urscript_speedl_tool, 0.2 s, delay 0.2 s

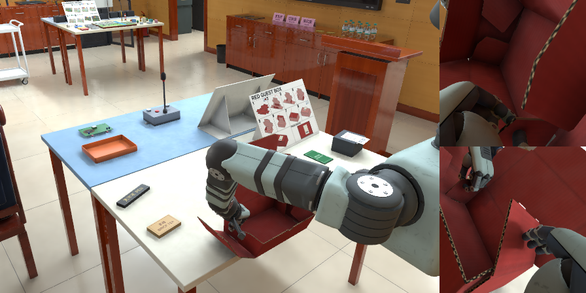R 317 758 1076, -39 92 11, -87 -40 27, 81, tips 13 -27 93, 18 106 93, 3 106 95, -11 106 91. L 71 802 1000, -20 94 26, -69 6 -72, 0, tips 15 -29 91, 16 -41 91, 5 -39 51, -8 -36 47. Base. Camera 1629, 1 45 89, 100 -2 0

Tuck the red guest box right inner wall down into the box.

speedl(in_tool([0.033, -0.001, 0.002, -0.05, -0.26, 0.61]), a=5) # right
rq_move(0) # right
set_thumb([0.000, 0.000, 0.000]) # right
set_index([0.000, 0.000, 0.000]) # right
set_middle([0.000, 0.000, 0.000]) # right
set_ring([0.000, 0.000, 0.000]) # right
speedl(in_tool([0.000, 0.000, 0.000, 0.00, 0.00, 0.00]), a=5) # left
rq_move(255) # left
set_thumb([0.000, 0.000, 0.000]) # left
set_index([0.000, 0.000, 0.000]) # left
set_middle([0.000, 0.000, 0.000]) # left
set_ring([0.000, 0.000, 0.000]) # left
set_base([0.000, 0.000, 0.00])
